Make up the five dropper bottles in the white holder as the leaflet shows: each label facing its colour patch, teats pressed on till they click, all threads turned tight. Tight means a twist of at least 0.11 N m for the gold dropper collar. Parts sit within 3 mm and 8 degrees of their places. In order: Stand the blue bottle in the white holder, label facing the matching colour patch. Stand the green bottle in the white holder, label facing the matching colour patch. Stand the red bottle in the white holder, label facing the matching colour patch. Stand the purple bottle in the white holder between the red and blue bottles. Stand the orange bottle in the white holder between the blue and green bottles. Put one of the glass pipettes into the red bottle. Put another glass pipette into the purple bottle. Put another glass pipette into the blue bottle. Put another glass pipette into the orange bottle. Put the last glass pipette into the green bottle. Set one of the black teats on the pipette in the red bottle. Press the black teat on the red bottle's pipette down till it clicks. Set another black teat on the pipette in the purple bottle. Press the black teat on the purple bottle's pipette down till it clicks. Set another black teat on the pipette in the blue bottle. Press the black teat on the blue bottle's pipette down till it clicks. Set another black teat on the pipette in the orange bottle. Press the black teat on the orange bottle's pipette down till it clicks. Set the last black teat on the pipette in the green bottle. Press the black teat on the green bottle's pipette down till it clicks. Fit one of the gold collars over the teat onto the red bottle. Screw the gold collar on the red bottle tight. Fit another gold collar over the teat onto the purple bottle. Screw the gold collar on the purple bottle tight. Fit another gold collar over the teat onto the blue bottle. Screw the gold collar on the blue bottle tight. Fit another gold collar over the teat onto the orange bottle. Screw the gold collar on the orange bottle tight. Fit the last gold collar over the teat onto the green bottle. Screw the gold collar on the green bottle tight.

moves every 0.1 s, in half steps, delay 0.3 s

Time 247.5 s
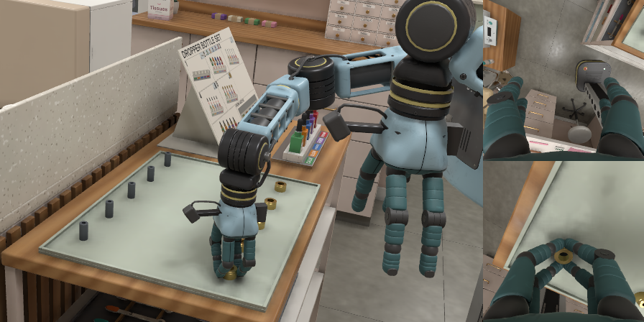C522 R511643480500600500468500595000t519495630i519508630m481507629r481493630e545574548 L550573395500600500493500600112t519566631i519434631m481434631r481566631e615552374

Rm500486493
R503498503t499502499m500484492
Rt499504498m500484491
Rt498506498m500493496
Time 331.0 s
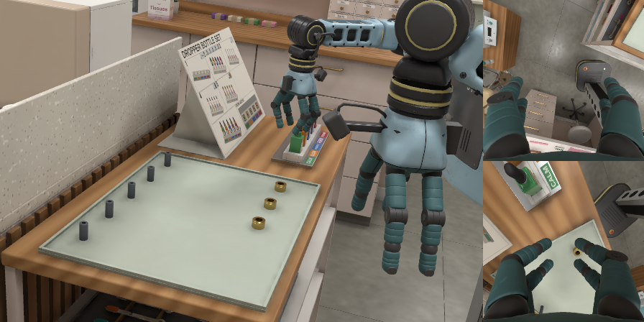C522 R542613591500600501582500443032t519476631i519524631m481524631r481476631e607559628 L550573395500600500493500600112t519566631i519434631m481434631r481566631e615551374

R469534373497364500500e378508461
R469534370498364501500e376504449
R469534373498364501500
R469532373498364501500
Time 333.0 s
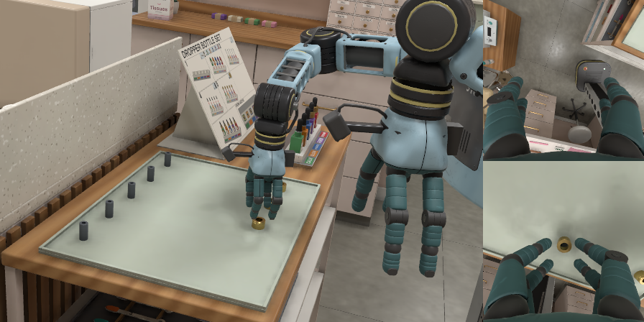C522 R525636528500600500484500599032t519476631i519524631m481524631r481476631e554568597 L550573395500600500493500600112t519566631i519434631m481434631r481566631e615552374

hold
hold
hold
hold
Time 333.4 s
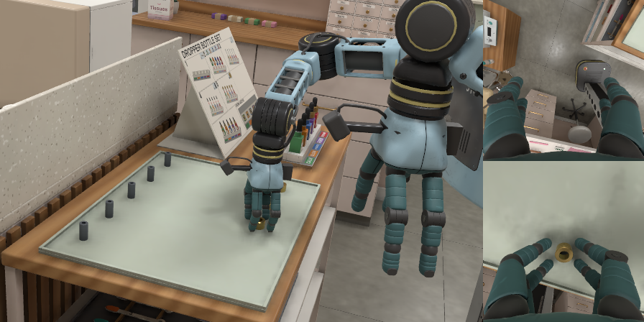C522 R525643528500600500484500599032t519476631i519524631m481524631r481476631e554570597 L550573395500600500493500600112t519566631i519434631m481434631r481566631e615552374

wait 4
Rt500515500i500490501m500490501r500510501
Rt500519499i500487499m500486499r500513499
Rt500518498i500487498m500486498r500514498
Ri500486497m500485496r500515496
Ri500489497
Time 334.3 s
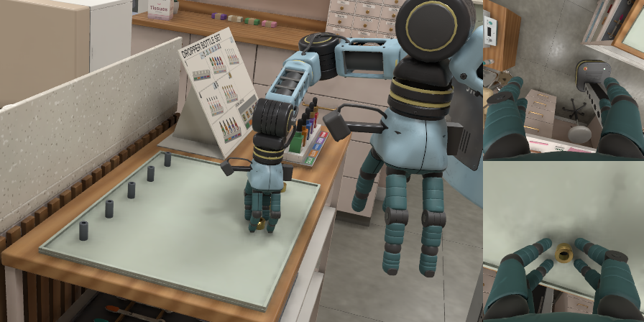C522 R525643528500600500484500599022t519482631i519520631m481521632r481480632e554570597 L550573395500600500493500600112t519566631i519434631m481434631r481566631e615552374

Rt500503499m500487495
Rt499504499m500485494r500507498
Rt499503499m500484492r500510496
Rm500488494r500512495
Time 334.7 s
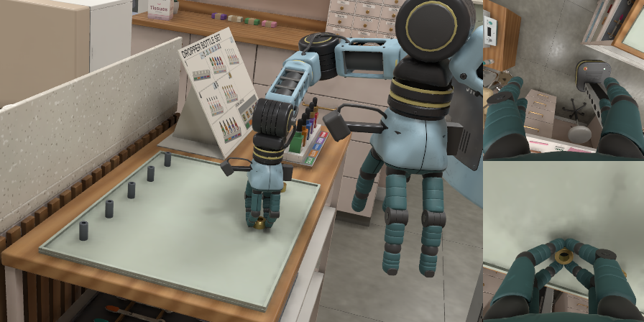C522 R525643528500600500484500599000t519494630i519508630m481508630r481493629e554570597 L550573395500600500493500600112t519566631i519434631m481434631r481566631e615552374

Rt499504498m500495497r500507497
Rt499506497m500497498r500505497
Rt499507496m500497498r500505498
Rt499508496r500504498
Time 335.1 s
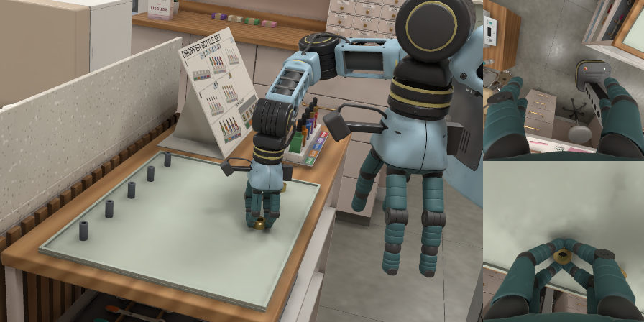C522 R525643528500600500484500599000t519494630i519508630m481505629r481493630e554570597 L550573395500600500493500600112t519566631i519434631m481434631r481566631e615552374

Rt499504498m500493497
Rt500502499m500490495r500506497
R503480503t500501500m500487493r500507497
R503452503m500485492r500508496
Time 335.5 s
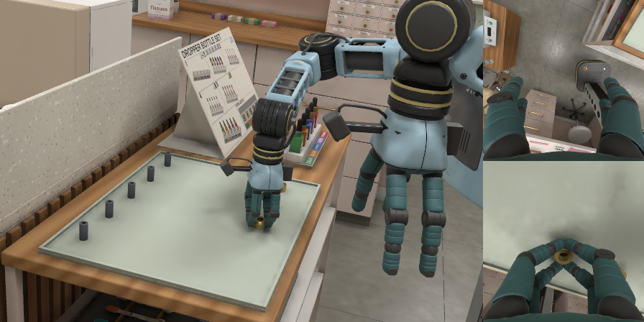C522 R525643528500600500484500599000t519496629i519508630m481507629r481493629e554570597 L550573395500600500493500600112t519566631i519434631m481434631r481566631e615552374

R501446502m500491496r500506498
R501460502t499504498m500496498r500505498
Rt499506498m500498499r500505498
Rt498507497
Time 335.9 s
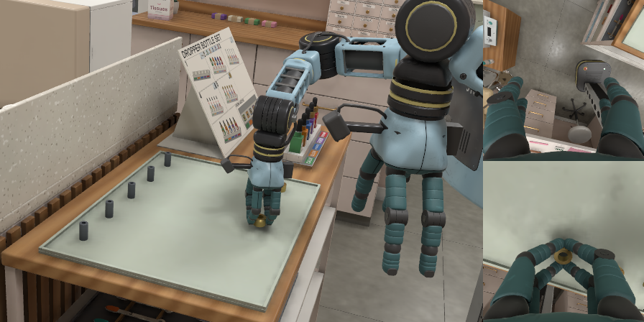C522 R525639528500600500484500599000t519494630i519508630m481505629r481493630e554568598 L550573395500600500493500600112t519566631i519434631m481434631r481566631e615552374

Rt499504498m500496498
Rt500502499m500493497r500508497
R504496510m500490495r500511495
R512484538500498500500m500487494r500509496e522484534
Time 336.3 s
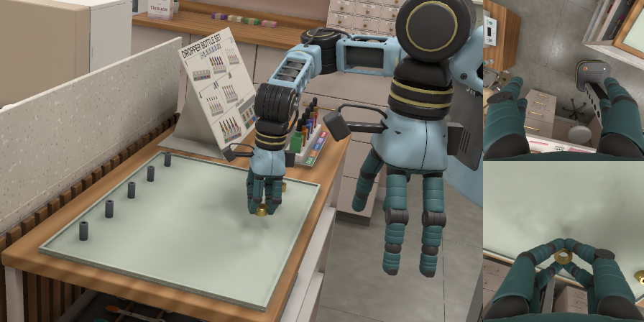C522 R525635528500600500484500599000t518496630i519508630m481506629r481493629e554568598 L550573395500600500493500600112t519566631i519434631m481434631r481566631e615552374

R521472572500494500500m500493497r500505498e544478560
R529460603500490500500t500502499m500496498r500504498e568474581
R533454623500488500500t499501499r500504498e589472592
R537450633500488500500m500497498
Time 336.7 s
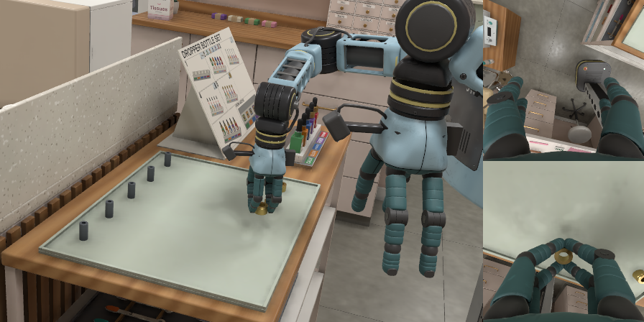C522 R526634531500600500483500599000t519495630i519508630m481506629r481494629e557566602 L550573395500600500493500600112t519566631i519434631m481434631r481566631e615552374

R538450634500488500500
R538448634500488497500t500502499
R538448634500488497500t500504499m500496499r500506497
R538448634502488499500t500506499r500509496
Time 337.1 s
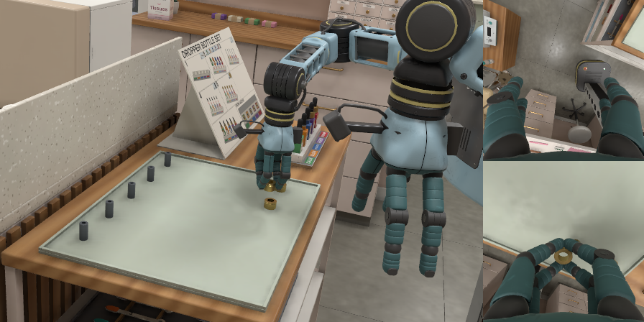C522 R531627550499600499477500597000t519494630i519507630m481507629r481493630e573562617 L550573395500600500493500600112t519566631i519434631m481434631r481566631e615551374

R539448636502488499500t500503499r500512494
R539450636502488499500r500509496
R539452636502488499500t499501499r500504498
R539458639503488497500i500493497r500502499
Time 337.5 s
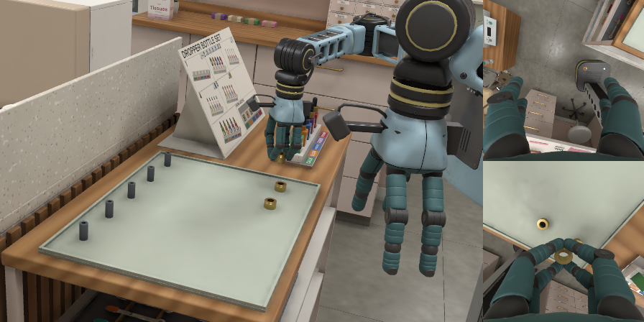C522 R537619571499600499471501596000t519495630i519508630m481507630r481494629e594560626 L550573395500600500493500600112t519566631i519434631m481434631r481566631e615551374

R540466640503488497500i500489495e599504501
R540476643502486499500t500502499i500485493m500494497r500504498e591510495 Le497500500
R540484643502486499500i500492496m500493496r500507496e580512491
R542490644502486499500i500496498m500494497r500510495
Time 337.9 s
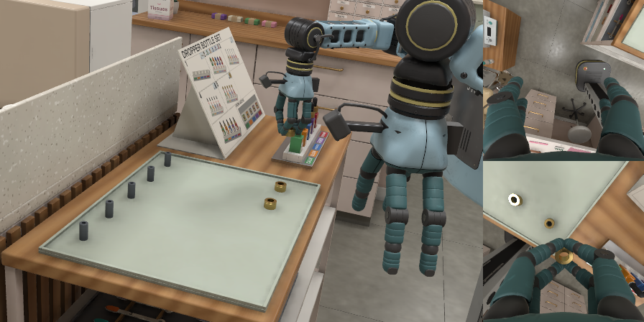C522 R543611593499600499464501593000t519494630i519507630m481507630r481494629e613559628 L550573395500600500493500600112t519566631i519434631m481434631r481566631e615551374

R542496644502488499500i500497499m500495498r500513494
R542498644502488499500i500496498m500496499r500515493
R542498644503488500500i500492496r500516491e535502491
R542496644503486500500i500489494r500512493e522504494
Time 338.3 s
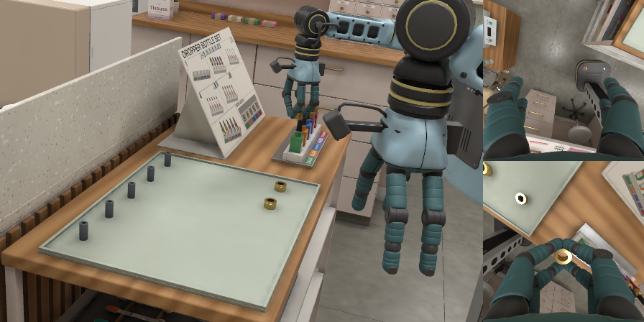C522 R548609613500600499458501591000t519493630i519506629m481507629r481494629e623561627 L550573395500600500493500600112t519566631i519434631m481434631r481566631e615551374

R540500640503486500500i500487492r500503498e513500497
R536516626503488500500i500486492m500493497r500499500e504498499
R532530603503492500500i500493497r500498501e500498500
R522528568i500497499e496504501
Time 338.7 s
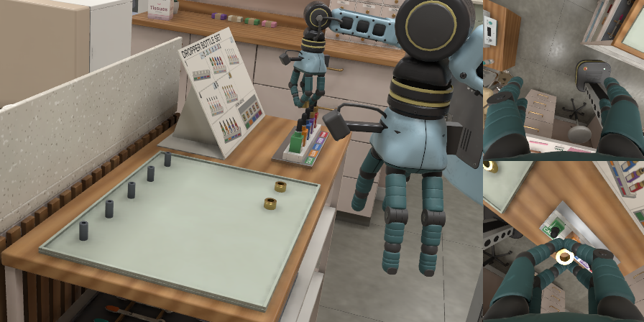C522 R555608639500600498451501587000t519493630i519505629m481510631r481499627e630561626 L550573395500600500493500600112t519566631i519434631m481434631r481566631e615551374

Ri500498499e500504500
Ri500498499r500502499
Rr500504498
Rr500506497
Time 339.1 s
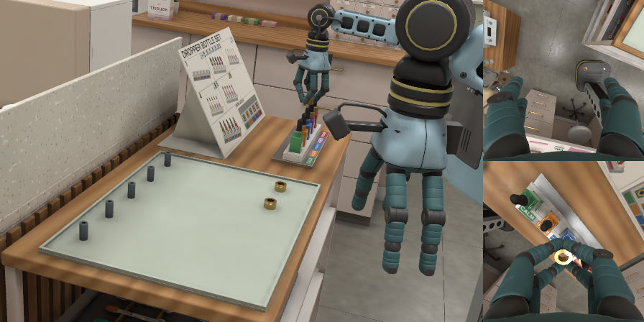C522 R559612653500600498448501585000t519493630i519505629m481508630r481495629e630561626 L550573395500600500493500600112t519566631i519434631m481434631r481566631e615551374

Ri500495498r500508497
Ri500492497r500509496
Ri500489495r500510496
Ri500487494r500510495
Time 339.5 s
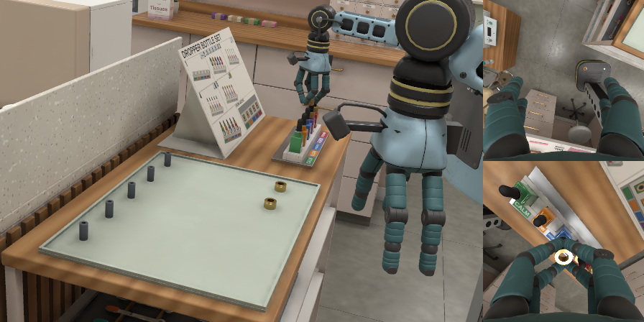C522 R559613655500600500447500585000t519493630i519506629m481508630r481496628e630561626 L550573395500600500493500600112t519566631i519434631m481434631r481566631e615551374

Ri500493497
Ri500497499
Ri500498499r500508494
hold
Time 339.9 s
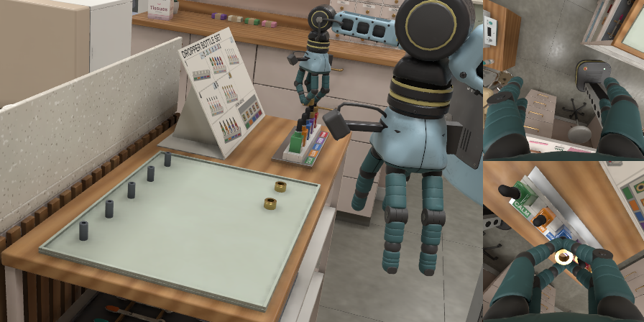C522 R559613655500600500447500585000t519492630i519504629m481509630r481497628e630561626 L550573395500600500493500600112t519566631i519434631m481434631r481566631e615551374

Ri500495496r500507494
R502498499500498500500i500492495
R502506496500490500500i500489493r500506496
R502518496500474500500r500505498
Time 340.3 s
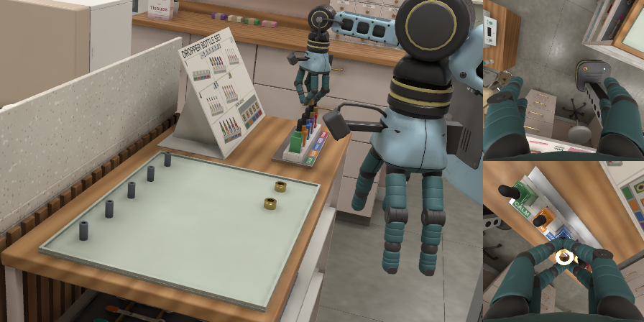C522 R559613655500600500447500585000t519493630i519506630m481510631r481498627e630561626 L550573395500600500493500600112t519566631i519434631m481434631r481566631e615551374

R503532497500460500500i500495498r500505500
R502542499500448500500i500497499r500504501
R503550500500442500500i500498500r500504502
R503552500500440500500i500495499
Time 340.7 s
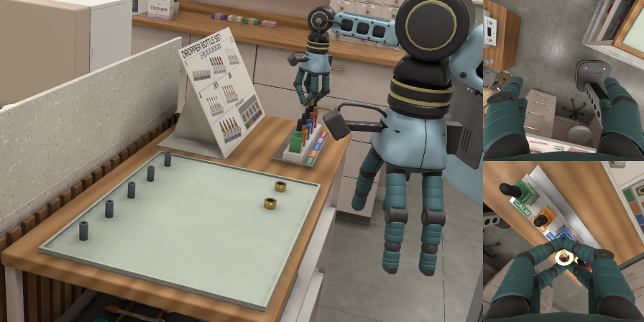C522 R559614655500600500443500582000t519493630i519505628m481509630r481498626e630561626 L550573395500600500493500600112t519566631i519434631m481434631r481566631e615551374

R503542500500452500500i500493498
R502524499500470500500i500490496r500504497
R502510499i500488495r500501497
Ri500486493r500497498
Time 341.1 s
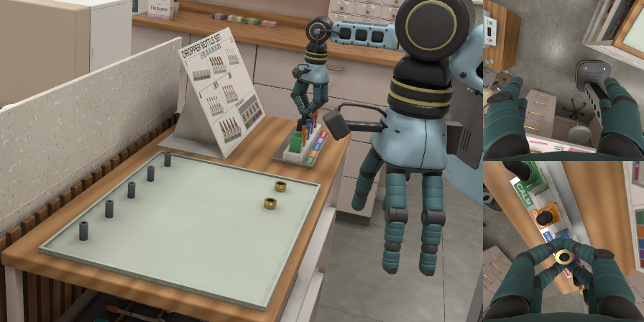C522 R559622655500600499419501558000t519493630i519506629m481510631r481497630e629561626 L550573395500600500493500600112t519566631i519434631m481434631r481566631e615551374

Ri500491495r500497498
Ri500496498r500499497
Ri500499499r500503496
R503502500500516500500r500507496e502508499
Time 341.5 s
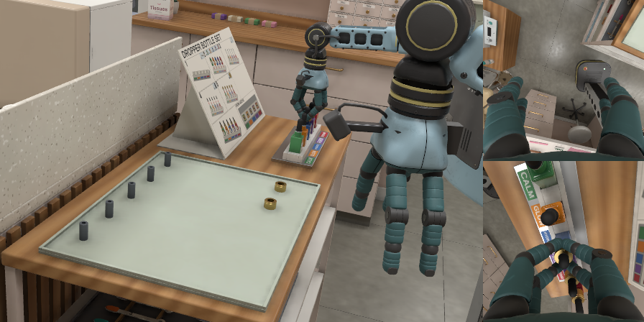C522 R559624655500600500414500550000t519492631i519504629m481508630r481495629e629561626 L550573395500600500493500600112t519566631i519434631m481434631r481566631e615551374

R503502500500560500500r500511497
R503500500500606500500r500509500
R502500499500640500500i500496498r500508500e502506499
R502500499500654500500i500494497r500503500
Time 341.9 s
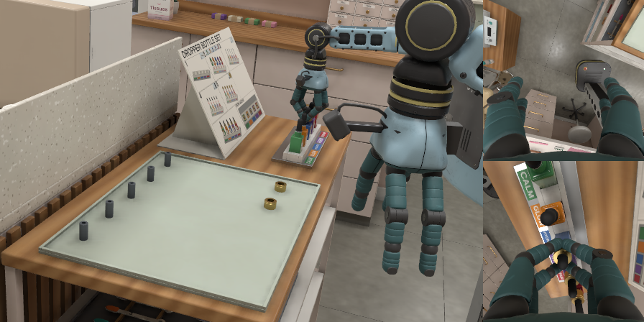C522 R559624655500600499416500554000t519493630i519505629m481507629r481494627e629561626 L550573395500600500493500600112t519566631i519434631m481434631r481566631e615551374

R502502499502660499500i500492496r500501499
R503502500502662499500i500490495r500500499e500502500
R503500500500662500500i500488494r500501498
R503500500501662502500i500487494e506508498
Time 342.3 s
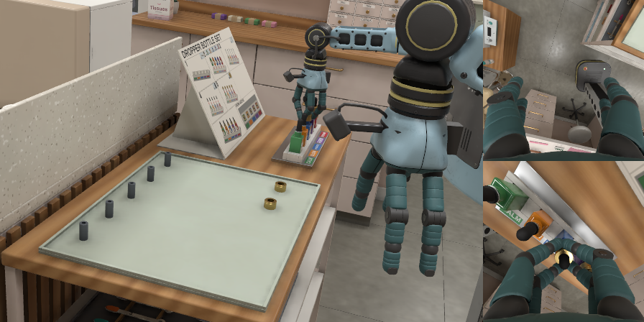C522 R559624655500600499474501597000t519493630i519505629m481509631r481497629e629562626 L550573395500600500493500600112t519566631i519434631m481434631r481566631e615551374

R503500500501660502500i500494498r500503498
R502500499500660500500i500498499r500504498
R502500499500662500500i500499499r500505498e500500500
R502500499500662500500i500499499r500506498
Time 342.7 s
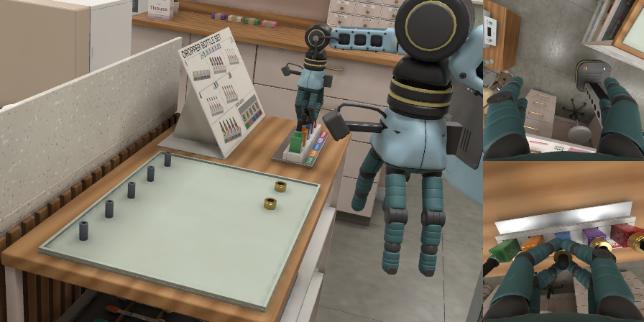C522 R559624655500600500560500580000t519492631i519503628m481508630r481496628e630562626 L550573395500600500493500600112t519566631i519434631m481434631r481566631e615551374

R502500499500662500500r500508499e500502500
R503500500500662500500i500496498r500508498
R503500500500662500500i500494497r500508498e502506499
R503500500500660500500i500492497r500503499
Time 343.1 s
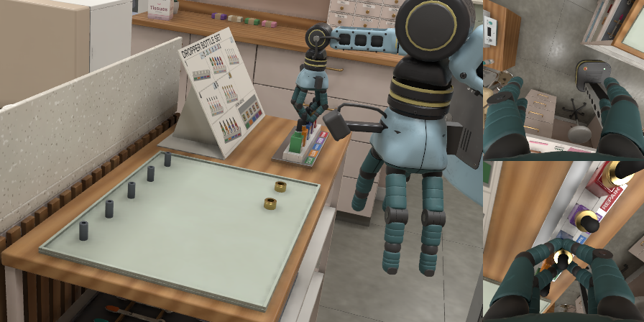C522 R559625655500600500599500514000t519492631i519505629m481508630r481496628e630562626 L550573395500600500493500600112t519566631i519434631m481434631r481566631e615551374

R503500500500660500500i500493497r500502498
R503500500500660500500i500494497r500501497e496504501
R503500500500662500500i500497499r500500497
R503500500500662500500i500498499r500501496e496506501
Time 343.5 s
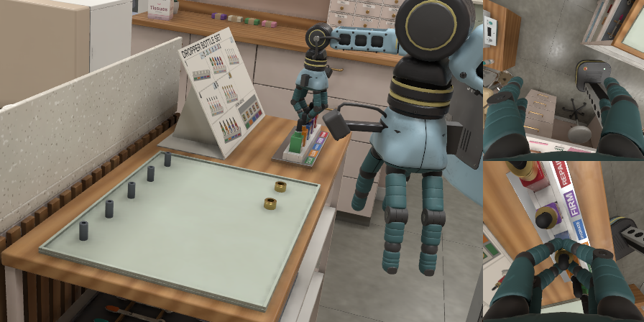C522 R559625655499600500565500424000t519492631i519504629m481510631r481498629e630562626 L550573395500600500493500600112t519566631i519434631m481434631r481566631e615551374

R502500499500662500500r500503497
R502500499500662500500i500498499r500505498e496504501
R502500499500662500500r500507500
R503500500500662500500r500508500e500502500
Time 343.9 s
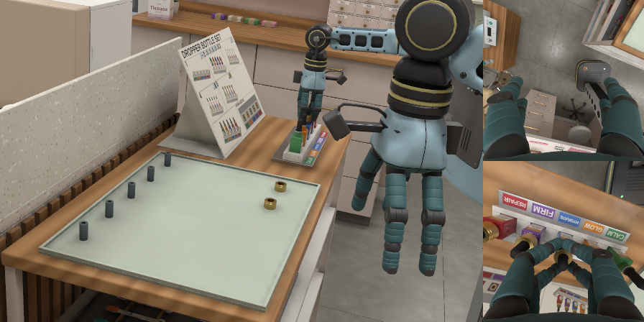C522 R559625655500600500481500402000t519492631i519505629m481508630r481495627e630563626 L550573395500600500493500600112t519566631i519434631m481434631r481566631e615551374

R503500500500660500500r500508500
R503500500500646500500i500497499r500508500e502508499
R502500499500602500500i500495498r500507499
Ri500492497r500503499
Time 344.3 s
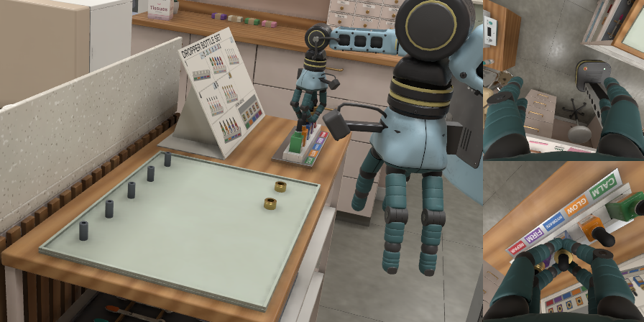C522 R559625655500600500417501444000t519493631i519505629m481509630r481497628e629563626 L550573395500600500493500600112t519566631i519434631m481434631r481566631e615551374

Ri500490495r500500498
Ri500489494r500499498
Ri500495498r500496499
Ri500498499r500495498
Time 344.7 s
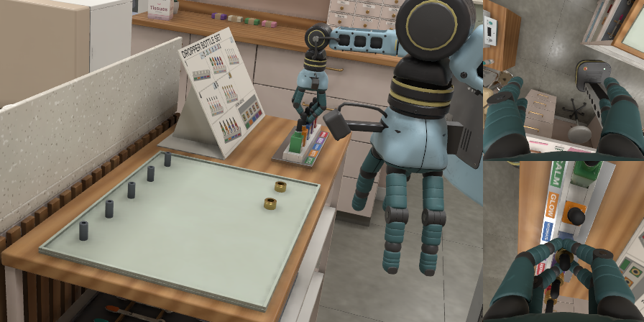C522 R559625655501600500400501507000t519493631i519505629m481511631r481499630e629564626 L550573395500600500493500600112t519566631i519434631m481434631r481566631e615551374

hold
Rt500493500i500508502m500507501r500491501
Ri500510502r500486502
Rt500493501i500513503m500511502r500483505
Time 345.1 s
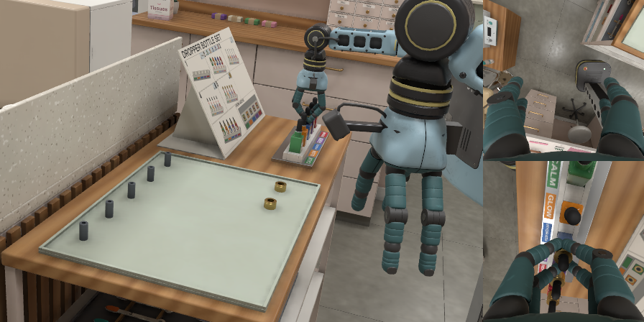C522 R559625655501600500400501508000t519492631i519505629m481508630r481494628e629564626 L550573395500600500493500600112t519566631i519434631m481434631r481566631e615551374

Ri500515502m500512501r500489503
Ri500515502m500511501r500499502
Ri500503501m500502500r500505500
Ri500496500m500496500
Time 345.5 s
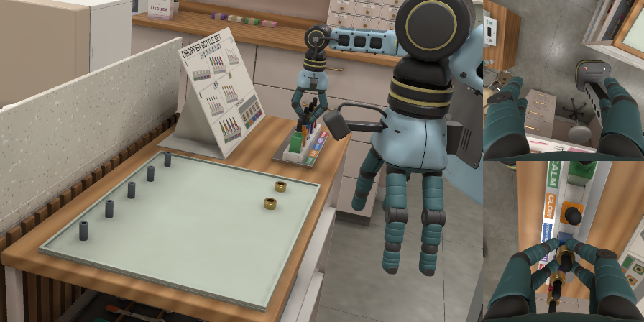C522 R559625655501600500400501508010t519486631i519512630m481514631r481483630e629564626 L550573395500600500493500600112t519566631i519434631m481434631r481566631e615551374

Ri500492499m500494500r500504500
hold
Rm500497499
hold
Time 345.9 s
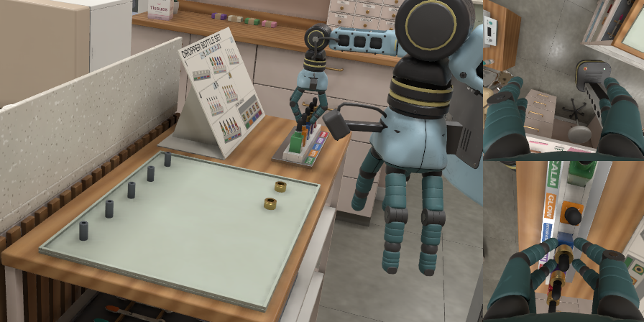C522 R559625655501600500400501508020t519485631i519521632m481520632r481482631e629564626 L550573395500600500493500600112t519566631i519434631m481434631r481566631e615551374

hold
R503496500501476502500
R503494500501450502500
R503494500500430500500
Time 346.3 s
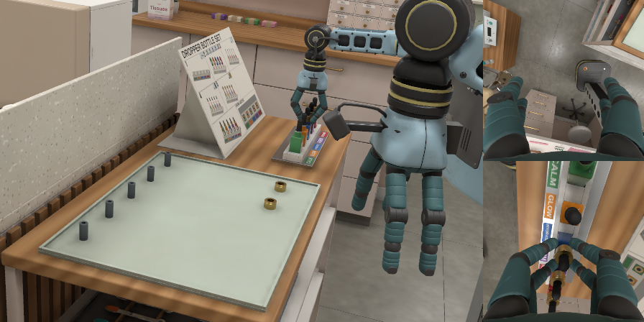C522 R559625655501600500400501508015t519485631i519516631m481515631r481484631e629564626 L550573395500600500493500600112t519566631i519434631m481434631r481566631e615551374

R502494499500420500500
R502496499500396500500e500500500
R502496499500372500500
R503498500500352500500e500502500
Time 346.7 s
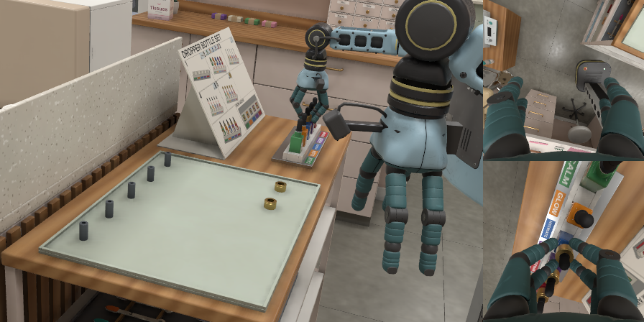C522 R559624655500600500402500481015t519485631i519516631m481515631r481484631e630563626 L550573395500600500493500600112t519566631i519434631m481434631r481566631e615551374

R503498500500344500500
R502500499500340500500e500500500
R502500499500340500500
R502498499500338500500e500498500
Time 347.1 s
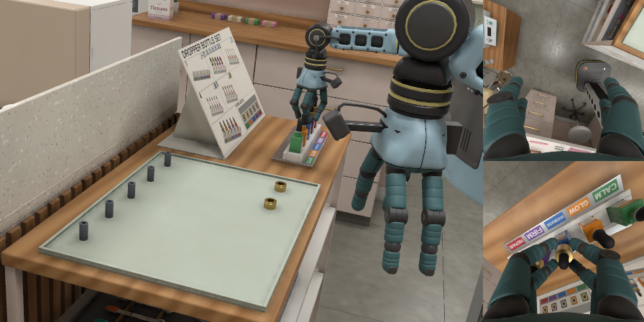C522 R559624655500600500446500416015t519485631i519516631m481515631r481484631e630563625 L550573395500600500493500600112t519566631i519434631m481434631r481566631e615551374

R502498499500338500500
R502498499500338500500e502504499
R503498500500340500500
R503498500500340500500
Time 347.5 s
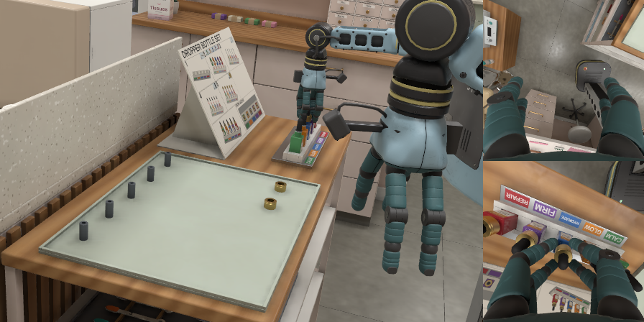C522 R559624655500600500532500405015t519485631i519516631m481515631r481484631e630562626 L550573395500600500493500600112t519566631i519434631m481434631r481566631e615551374

R503500500500340500500e500498500
R502500499500338500500
R502500499500338500500e502504499
R502498499500338500500
